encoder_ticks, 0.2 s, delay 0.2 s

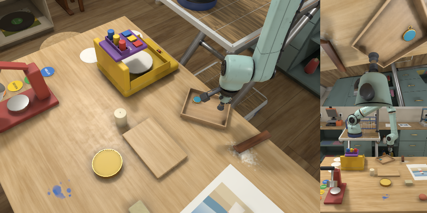R joints -73 55 -6 114 22 13 48, 483 335 58, 0 0 -100, 0 -100 0, 40. Camera 1031 604 797, -41 -44 -80, -78 63 5
1213,2669,1982,3344,2304,2191,2596,40

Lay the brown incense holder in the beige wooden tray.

1138,2725,1953,3169,2258,2312,2716,40
